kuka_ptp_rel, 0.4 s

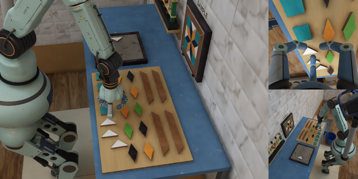R joints 32 23 125 12 25 1, 314 -207 49, 0 1 -100, 73 -68 0, 37, tips 0 -26 133, 23 13 133, -23 13 133. Torso joints 254. Base. Camera 249 -1085 1003, 13 71 -69, 99 -17 1

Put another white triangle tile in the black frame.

PTP_REL {A1 10.23, A2 5.05, A3 -8.12, A4 0.60, A5 4.16, A6 -17.87}
GRIP(36.4)
